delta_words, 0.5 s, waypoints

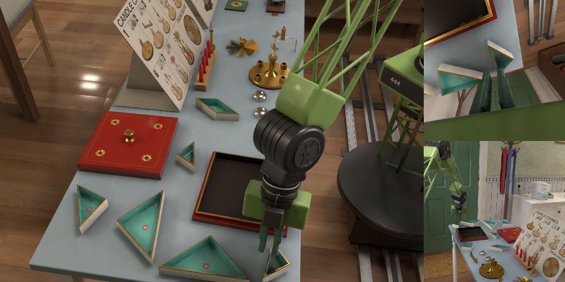R 102 720 448, -8 96 -27, 95 0 -30, 14. Base. Camera 1574, 0 69 72, 100 1 0

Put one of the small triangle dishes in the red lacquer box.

R right 4 down 31 tipaway 1 B500500500
